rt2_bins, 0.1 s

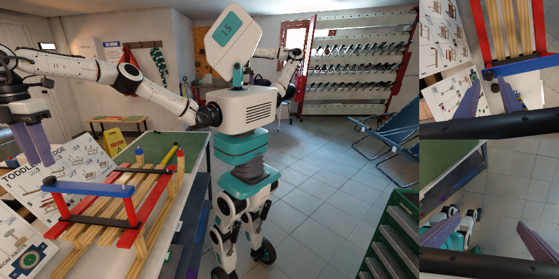R 320 -301 366, 0 0 -100, 0 -100 0, 128. L 38 771 360, 0 0 -100, -76 -65 0, 40. Base. Camera -606 665 602, 74 -53 -40, -60 -80 -4

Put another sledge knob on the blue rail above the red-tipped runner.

0 128 128 128 128 128 128 0 128 128 128 128 128 128 176 128 128 126
